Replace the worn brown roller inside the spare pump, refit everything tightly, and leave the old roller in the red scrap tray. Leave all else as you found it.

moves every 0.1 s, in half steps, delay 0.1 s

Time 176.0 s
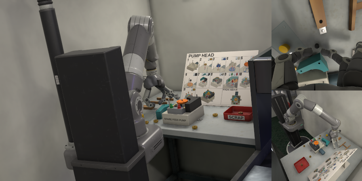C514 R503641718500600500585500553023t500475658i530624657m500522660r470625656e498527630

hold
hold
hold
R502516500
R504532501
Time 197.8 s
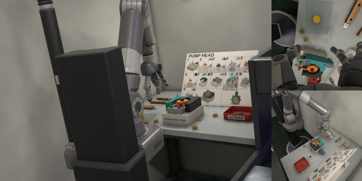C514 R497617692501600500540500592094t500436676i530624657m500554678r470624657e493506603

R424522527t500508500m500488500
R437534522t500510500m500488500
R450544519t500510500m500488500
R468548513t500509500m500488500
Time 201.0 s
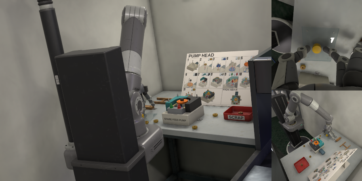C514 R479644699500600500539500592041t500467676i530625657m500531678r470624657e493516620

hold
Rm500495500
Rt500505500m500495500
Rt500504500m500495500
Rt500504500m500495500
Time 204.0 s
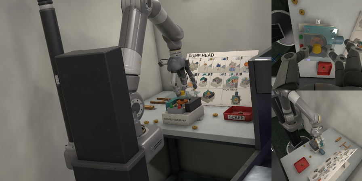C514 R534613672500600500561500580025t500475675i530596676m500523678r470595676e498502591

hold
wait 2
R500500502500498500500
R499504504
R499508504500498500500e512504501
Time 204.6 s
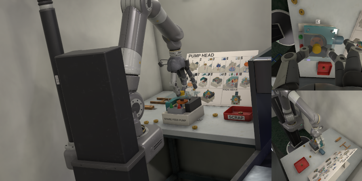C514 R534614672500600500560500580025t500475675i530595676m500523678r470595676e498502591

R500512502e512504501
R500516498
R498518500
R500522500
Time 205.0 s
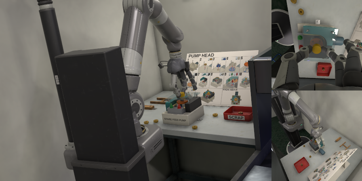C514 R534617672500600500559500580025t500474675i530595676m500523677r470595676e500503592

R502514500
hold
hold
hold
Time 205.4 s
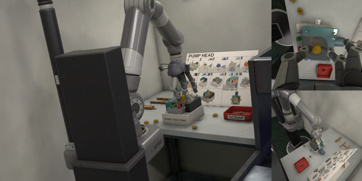C514 R534619672500600500559500580025t500474675i530595676m500523677r470595676e501503592

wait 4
R500500500t500509497m500486495
Rt500501500m500499500
Rt500498500m500501500
Rt500497500m500502500
Rt500497500m500503500
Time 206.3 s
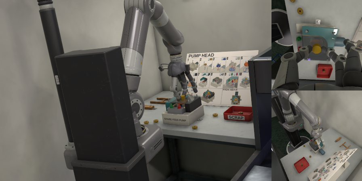C514 R534619672500600500559500580030t500472676i530595676m500525678r470595676e501503592

Rt500494500i500508496m500506500r500509496
Ri500518490m500506500r500517491
Ri500523486r500517491
Ri500519488r500516489
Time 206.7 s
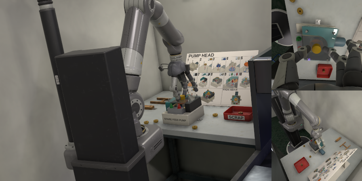C514 R534619672500600500559500580041t500467676i530610668m500531678r470608669e501503592

Ri500513490r500515489
R498488500i500508494r500512491
R496468499
R471466501500492500500
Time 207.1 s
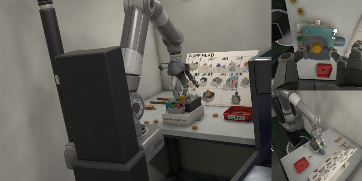C514 R534616672500600500559500580042t500466676i530621661m500531678r470623658e499502591

R431482504500482500500i500505496r500502498
R402498505500476500500
R389502506500474500500
R389508506500472502500i500501499
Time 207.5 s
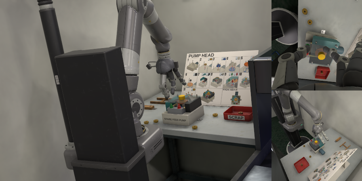C514 R514614673500600500545500589042t500466676i530625657m500532678r470623659e492499588

R389518506500472502500
R400534505500474500500
R417550503500476500500
R437562504500478502500
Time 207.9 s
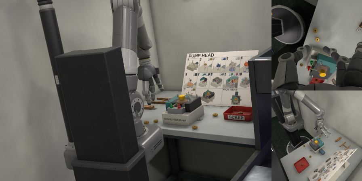C514 R492621674501600500526500597042t500466676i530625657m500532678r470623659e488500591

R462566503500480502500
R479560501500484500500
R490550500502488500500
R496536499501492502500
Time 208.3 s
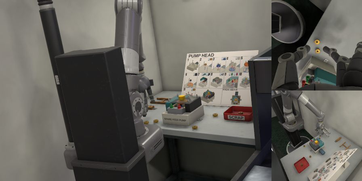C514 R486635675500600500513500599042t500466676i530625657m500532678r470623659e491503599

R500516498
hold
hold
hold
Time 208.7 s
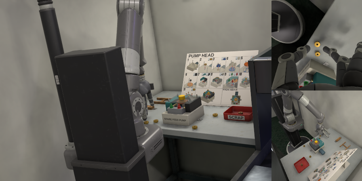C514 R486637674499600500512500599042t500466676i530625657m500532678r470623659e492504600

hold
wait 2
R499520504500498498500t500505500m500495500r500502498
R499538504
R499540504t500501500m500499500
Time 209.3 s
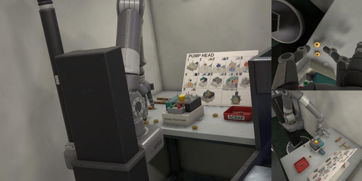C514 R486640675500600500511500599039t500467676i530625657m500530678r470622659e492505602

R500530500t500505499i500498502m500492498r500501499
R500516498t500500501i500499500m500499500r500503497
Rt500506499i500498502m500491498r500501499
Rt500500501i500500499m500502501r500504496
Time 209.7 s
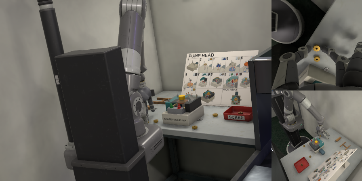C514 R486645675500600500511500599031t500471676i530623658m500525677r470621660e493507605

Ri500504496r500505496
Ri500504496
hold
Ri500505496r500501499
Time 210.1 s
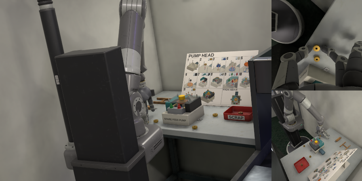C514 R486645675500600500511500599031t500472676i530621660m500526678r470624657e493507605

Rm500501500
Rt500498500
Ri500501499
Rt500504500m500496500
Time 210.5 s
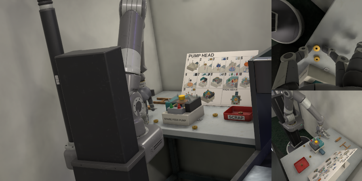C514 R486645675500600500511500599032t500471676i530625656m500527678r470625657e493507605

Rm500495500
Rt500505500
Rt500505500m500495500
Rt500505500m500495500
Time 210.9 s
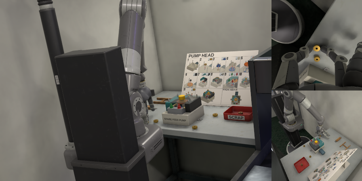C514 R486645675500600500511500599023t500475676i530625656m500522678r470625657e493507605

Rt500505500m500495500
Rt500501500m500499500
Rt500504498i500497503m500494497r500497502
Rt500507497i500493506m500488495r500493506
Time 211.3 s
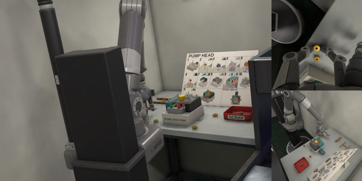C514 R486645675500600500511500599020t500477676i530625657m500520678r470624657e493507605

Rt500510496i500493506m500485494r500493506
R500496500500496500500i500492506m500487495r500492506
R500476500500476500500i500492506m500487495r500492506
R502452500500452500500i500492506r500492506
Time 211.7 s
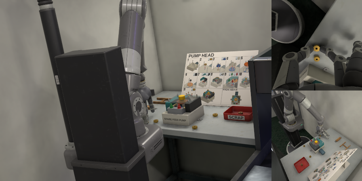C514 R486643675500600500502500600018t500478675i530616664m500519677r470615665e493506604

R506440499500436500500i500492505r500492505e509486461
R510436500500426500500i500492505r500492505
R515436499500420502500i500492505r500492505
R518438500500420502500i500492505r500492505
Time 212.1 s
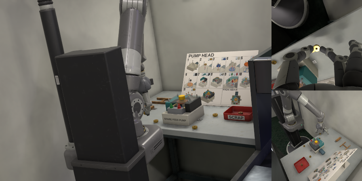C514 R488629675500600500449500586018t500478675i530606670m500519677r470606671e495502594

R525442500498422500500i500492505r500492505
R533446500498422500500
R540452497500422500500
R546456497500422500500
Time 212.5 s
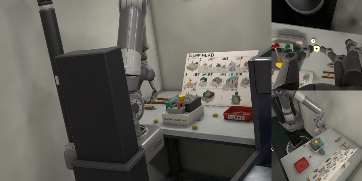C514 R496615675500600500406500535018t500478675i530599675m500519677r470598675e495500588

R552466498500422500500
R558474499500422500500
R563480496498422500500
R565488495498420500500e539510491
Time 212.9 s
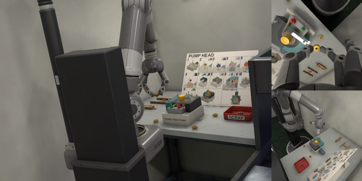C514 R508610674500600500402500482018t500478675i530598675m500519677r470598676e500501584

R563500496500422500500e545512492
R546516497500436500500e539514499
R525526500500454498500e530512503
R508518502500478498500
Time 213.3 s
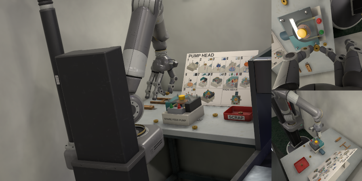C514 R518613674500600500422500437018t500478675i530598675m500519677r470598676e509504584

R500504500
R499498498500500500500
hold
R500500500
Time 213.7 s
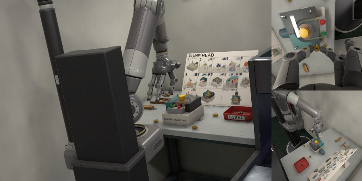C514 R518613674500600500424500435018t500478675i530598675m500519677r470598676e509504584

Ri500503498r500504498
Ri500507496r500507496
hold
Ri500507496r500507496
Ri500506496r500506496
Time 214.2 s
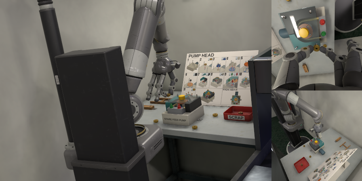C514 R518613674500600500424500436018t500478675i530605672m500519677r470605672e509504584

Ri500506496r500506496
Ri500506496r500506496
Ri500506496r500506496
hold
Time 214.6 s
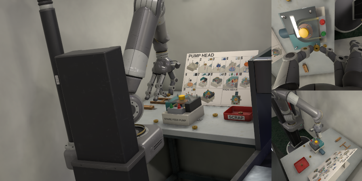C514 R518613674500600500424500436018t500478675i530612667m500519677r470612667e509504584

hold
R500510500
R500520500
R500522502
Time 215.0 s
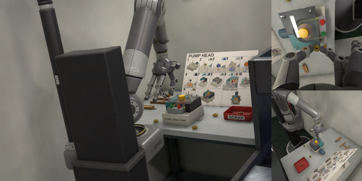C514 R518616674500600500423500436018t500478675i530614666m500519677r470614666e510505585

R500518502500506498500
R500510500500544498500
R500502498500584500500
R500500500502598500500
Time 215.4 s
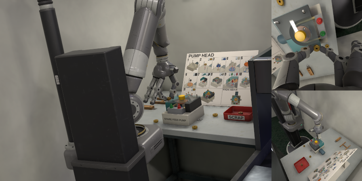C514 R518618674500600500406500465018t500478675i530614666m500519677r470614666e508504586

R500500500500602500500
R500500498500602500500
R500500500500602500500
R499500498500602500500
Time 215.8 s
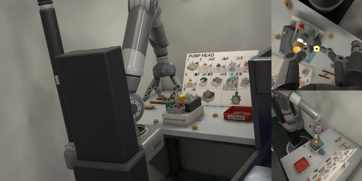C514 R518618674500600500409500542018t500478675i530614666m500519677r470614666e503503588

R500500498500602500500
R498500500500588500500
R498500500500548500500
hold
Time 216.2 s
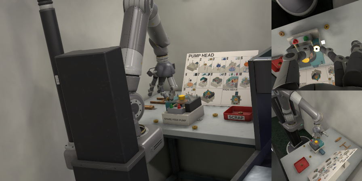C514 R518618674501600500450500586018t500478675i530614666m500519677r470614666e499502589

R498500500500500500500
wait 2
R494502507t500506498i500504497m500491497r500504497
R488502514t500501499i500501499m500498499r500501499
R477502511t500499500i500499500m500502500r500499500
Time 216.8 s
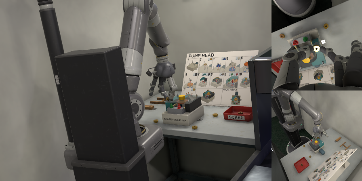C514 R518618674501600500450501587018t500476676i530616664m500518677r470615665e499502590

R464502506t500500499m500505501
R458502511t500501499i500499501m500507501r500499501
R464502522t500502499m500506501
R479500534m500504500
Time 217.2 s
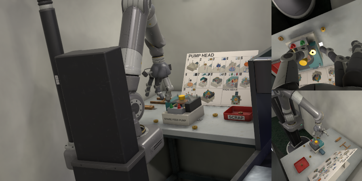C514 R511618676501600500450501587029t500470676i530614665m500522677r470614665e498502591

R494500542t500503499e523518526
R513500540
R529500532t500502499
R539500518
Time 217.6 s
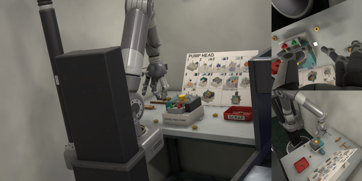C514 R510618684501600500450501587028t500473675i530614666m500525677r470614666e502506597

R542500504
R536500486
R529500472t500498500
R510500465t500497500
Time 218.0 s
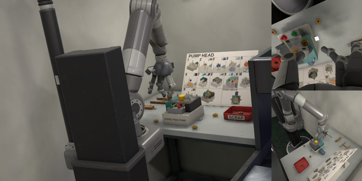C514 R519618683500600500450500586027t500475674i530614666m500525677r470614666e504506595

R494500464t500496501
R479500468
R467502476t500497501
R460502488
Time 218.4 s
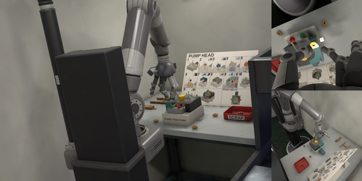C514 R518618676501600500450500586032t500470675i530614666m500525677r470614666e500503590

R459500500t500502500
R463498516
R472500530t500505499
R488500540t500506499
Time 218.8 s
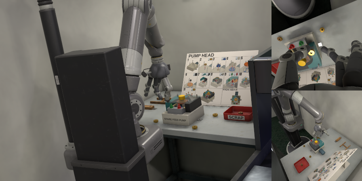C514 R510618677501600500450501586035t500467676i530614666m500525677r470614666e499503592

R506500543t500507499
R524500537t500506499
R537502525
R541500508
